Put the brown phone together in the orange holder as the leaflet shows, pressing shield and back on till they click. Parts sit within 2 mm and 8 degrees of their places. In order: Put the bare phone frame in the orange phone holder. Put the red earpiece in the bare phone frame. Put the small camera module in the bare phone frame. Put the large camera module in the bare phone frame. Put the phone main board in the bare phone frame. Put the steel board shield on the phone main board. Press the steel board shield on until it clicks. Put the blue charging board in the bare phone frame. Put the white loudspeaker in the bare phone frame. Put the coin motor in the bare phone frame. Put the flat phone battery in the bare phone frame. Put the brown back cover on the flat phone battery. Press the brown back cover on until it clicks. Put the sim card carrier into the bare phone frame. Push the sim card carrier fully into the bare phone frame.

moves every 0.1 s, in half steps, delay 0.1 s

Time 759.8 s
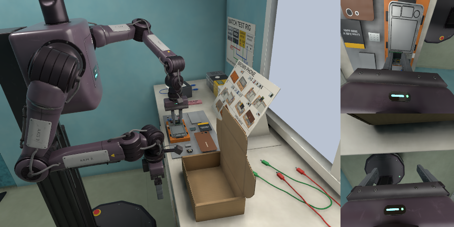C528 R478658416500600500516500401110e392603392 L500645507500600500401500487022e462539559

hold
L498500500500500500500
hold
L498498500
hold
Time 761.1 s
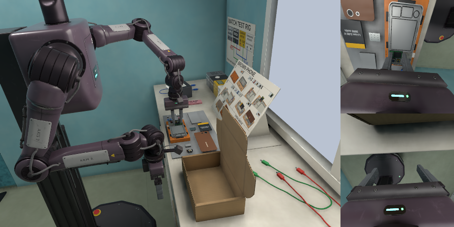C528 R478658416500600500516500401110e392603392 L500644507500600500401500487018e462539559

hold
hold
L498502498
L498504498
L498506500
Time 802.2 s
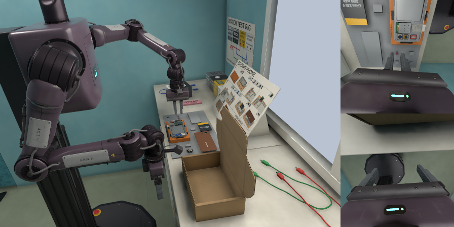C528 R478658416500600500516500401110e392603392 L502642526500600500400500493018e452541568

L499528504
L498522500
L498508500
hold
L496500497
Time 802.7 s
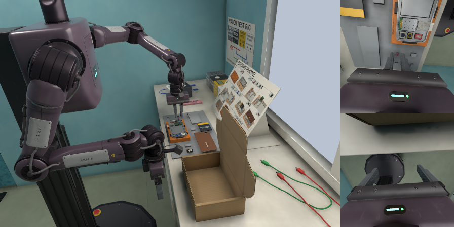C528 R478658416500600500516500401110e392603392 L502647528500600500401500488018e451543568

L498500498
hold
hold
L498500498
L498502498
L498504498
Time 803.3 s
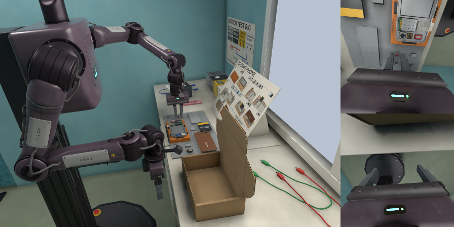C528 R478658416500600500516500401110e392603392 L502648527500600500401500488018e451544568

L498506500
L498504500
L498502498
hold
hold
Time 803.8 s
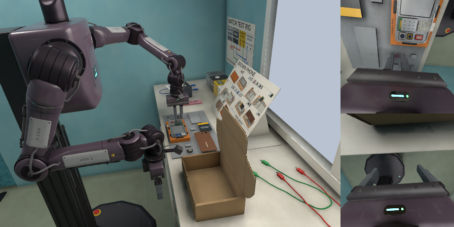C528 R478658416500600500516500401110e392603392 L502649527500600500401500488018e451544568

hold
L500498500500500500497
L500498500500500500496
hold
L498498498
hold
L498498498500500500497
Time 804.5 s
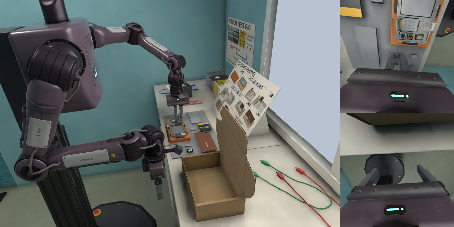C528 R478658416500600500516500401110e392603392 L502649527500600500401500488014e452544568

hold
L498498500500500498497
hold
hold
hold
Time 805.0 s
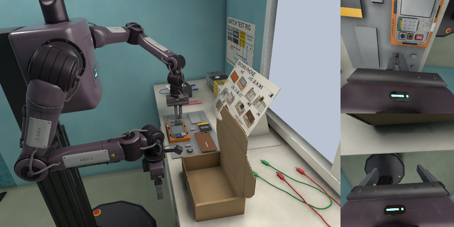C528 R478658416500600500516500401110e392603392 L502649527501600500401500488009e451544568

L498492498
L498482498502500500496
L498462489
L494452475e504478501
L489464443500500500509e521488485
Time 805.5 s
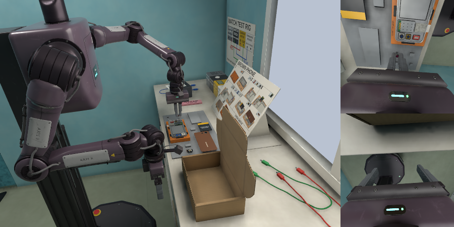C528 R478658416500600500516500401110e392603392 L502644526501600500401501488008e451543569

L484484414500500502500e538498470
L483496398
L483500396
L483500396500500500509
L483500400
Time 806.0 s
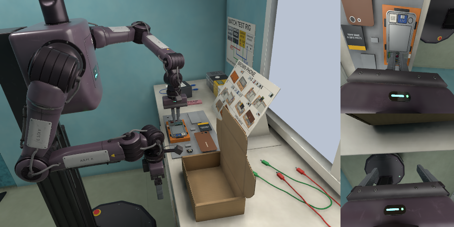C528 R478658416500600500516500401110e392603392 L498641501500600500401500488009e461543560

L483500410
L487502425
L490514450e523510461
L494522477
L497516493
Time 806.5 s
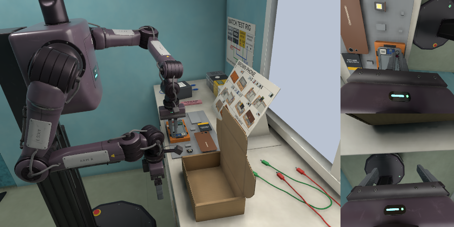C528 R478658416500600500516500401110e392603392 L495643481500600500401500488009e471547546

L498508500
hold
hold
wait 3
L500498498
hold
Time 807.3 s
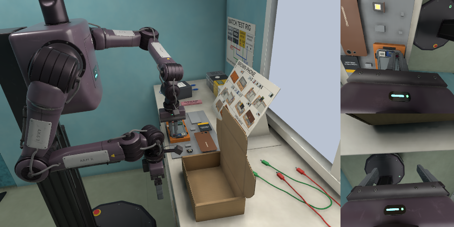C528 R478658416500600500516500401110e392603392 L495645481500600500401500488009e471548545

L498500500
hold
hold
L498498500
L498498500500500500510
L498498500500500500506
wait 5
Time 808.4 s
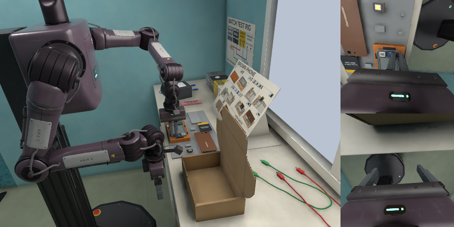C528 R478658416500600500516500401110e392603392 L495645481500600500401500488009e472548544

hold
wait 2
L502496500
L504494501500500500485
L502494500
hold
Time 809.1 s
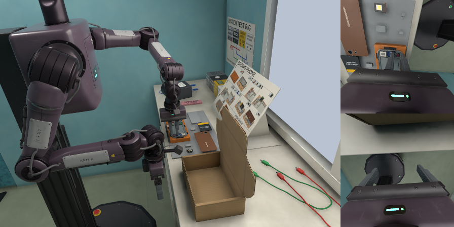C528 R478658416500600500516500401110e392603392 L496644481500600500401500488015e472548544

hold
L498500502
L498502502
L498504500
L498506500
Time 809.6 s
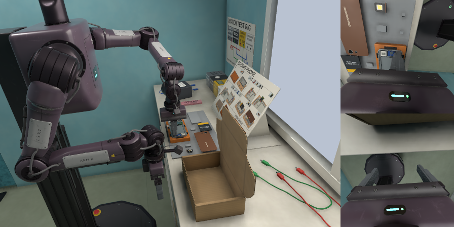C528 R478658416500600500516500401110e392603392 L496644481500600500401500488000e472548544

L498506500
hold
hold
L498494500
L502488500500500500510
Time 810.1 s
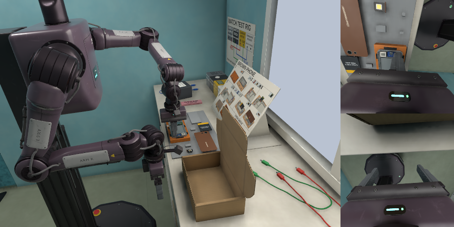C528 R478658416500600500516500401110e392603392 L496645481500600500401500488000e472548544

L513478508500500498508
L530472517500500498523
L552480529
L570494539500500500533
L582500543
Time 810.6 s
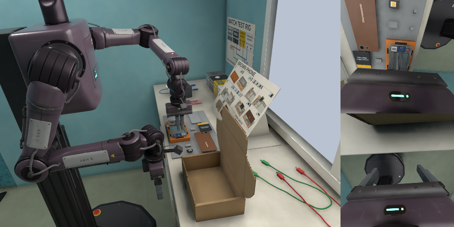C528 R478658416500600500516500401110e392603392 L505641486500600500401500488006e471545546

L586498545500500500540e509488485
L582498544500500500540e514488476
L576500541500500500536
L563510535
L548520527500500498500
